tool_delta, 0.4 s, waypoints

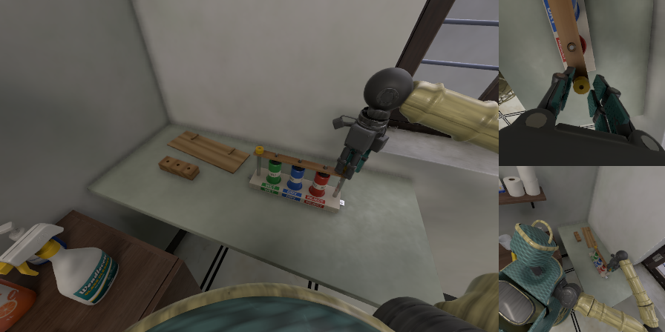R 295 401 417, 0 100 1, 78 0 62, 35. Base. Head -13 44. Camera 1463, 0 69 72, 100 0 0

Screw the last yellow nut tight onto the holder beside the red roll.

R500500500500500538485
